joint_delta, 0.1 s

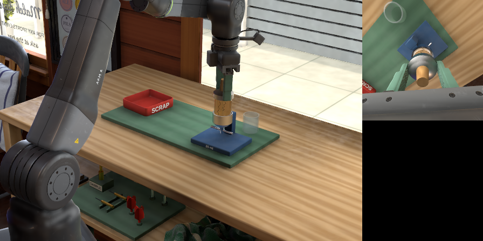R joints -26 40 62 0 77 -139, 610 198 165, 0 0 -100, -26 -96 0, 52. Torso joints 437. Base. Camera -195 -1047 754, 44 80 -41, 88 -47 1

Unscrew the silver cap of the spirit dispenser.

R500501499499501235513 B500500500
